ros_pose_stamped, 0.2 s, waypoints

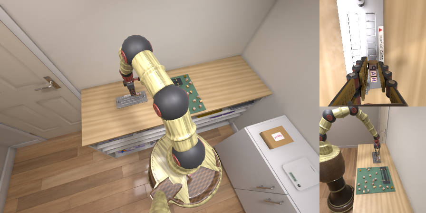R 680 -74 86, 8 -4 -100, 93 -37 9, 21. Base. Camera 33 151 1015, 38 -30 -88, -62 -79 0
pose: {position: {x: 0.6804, y: -0.0744, z: 0.0857}, orientation: {x: 0.827, y: 0.561, z: 0.022, w: 0.038}}
gripper: {position: 0.0213}
base: {forward: 0.0000, left: 0.0000, turn_left: 0.000}

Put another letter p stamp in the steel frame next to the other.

pose: {position: {x: 0.6817, y: -0.0719, z: 0.0777}, orientation: {x: 0.826, y: 0.562, z: 0.024, w: 0.037}}
gripper: {position: 0.0167}
base: {forward: 0.0001, left: 0.0000, turn_left: 0.000}
